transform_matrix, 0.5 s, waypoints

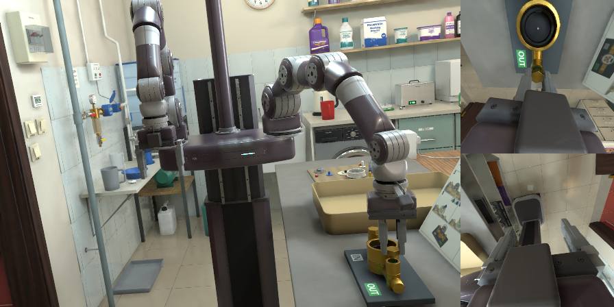R 311 -160 1133, 0 0 -100, 0 -100 0, 94. L 548 378 973, 0 0 -100, 17 99 0, 25. Base. Camera 1439 121 1394, -98 -8 -20, -6 99 -11
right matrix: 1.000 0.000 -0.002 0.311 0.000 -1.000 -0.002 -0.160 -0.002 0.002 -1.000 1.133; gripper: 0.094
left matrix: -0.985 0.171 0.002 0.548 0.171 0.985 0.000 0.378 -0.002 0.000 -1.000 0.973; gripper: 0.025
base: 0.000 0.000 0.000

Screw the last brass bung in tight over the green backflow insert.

right matrix: 1.000 0.000 0.000 0.311 0.000 -1.000 -0.002 -0.160 0.000 0.002 -1.000 1.133
left matrix: -0.985 0.171 0.001 0.547 0.171 0.985 0.000 0.378 -0.001 0.000 -1.000 0.960; gripper: 0.014
